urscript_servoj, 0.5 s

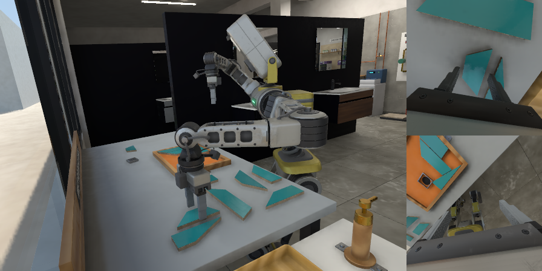R joints 139 47 -100 119 -49 97 -108, 300 -160 244, 0 0 -100, 0 -100 0, 110. L joints 108 94 -108 99 89 -90 -142, 340 515 27, 0 0 -100, -54 84 0, 64. Torso joints 368. Base. Camera 245 1093 386, 10 -96 -25, -99 -8 -8
servoj([2.4220, 0.8139, -1.7452, 2.0729, -0.8475, 1.6940, -1.8885]) # right
rq_move(0) # right
servoj([1.8857, 1.6360, -1.8861, 1.7232, 1.5493, -1.5730, -2.4834]) # left
rq_move(106) # left
set_torso([0.368])
set_base([0.000, 0.000, 0.0000])

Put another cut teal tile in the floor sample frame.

servoj([1.8676, 1.6343, -1.8991, 1.7215, 1.5462, -1.5426, -2.4831]) # left
rq_move(161) # left
set_base([0.000, 0.000, 0.0001])
